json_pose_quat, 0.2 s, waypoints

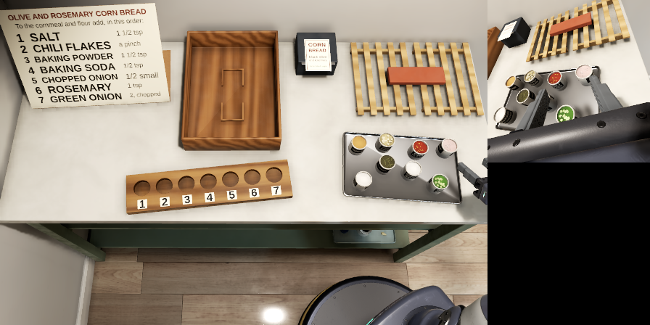R 327 -338 150, 80 -26 -54, -38 -92 -12, 62. Base. Camera 319 375 1202, 31 -21 -93, -57 -82 0
{"arm": {"position": [0.327, -0.338, 0.150], "rotation": [0.039, 0.856, -0.198, 0.476], "gripper": 0.062}, "base": [0.000, 0.000, 0.000]}

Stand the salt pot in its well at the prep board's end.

{"arm": {"position": [0.343, -0.348, 0.131], "rotation": [0.065, 0.856, -0.221, 0.464]}}
